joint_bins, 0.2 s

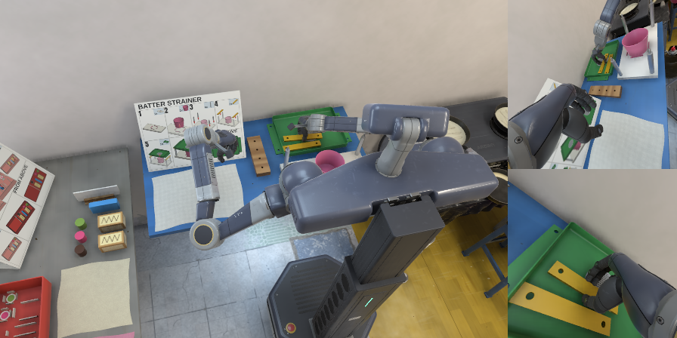R joints 6 66 -99 58 34 -57 79, 607 -4 18, 0 0 -100, 100 -7 0, 23, tips 14 20 124, 24 58 125, 6 58 125, -10 40 60, -21 40 54. L joints 90 69 -66 99 98 -89 -43, 393 372 253, 0 0 -100, -65 76 0, 36, tips 15 -21 124, 21 -72 125, 4 -72 125, -12 -73 122, -28 -75 109. Torso joints 621. Base. Camera -473 493 1442, 55 -14 -83, -22 -98 2

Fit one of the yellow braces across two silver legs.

133 134 132 140 131 120 124 21 128 128 128 128 127 128 128 128 128 128 129 127 128 129 127 129 128 128 129 128 128 128 95 128 128 128 128 128 128 128 128 128 128 128 128 128 128 128 128 128 128 128
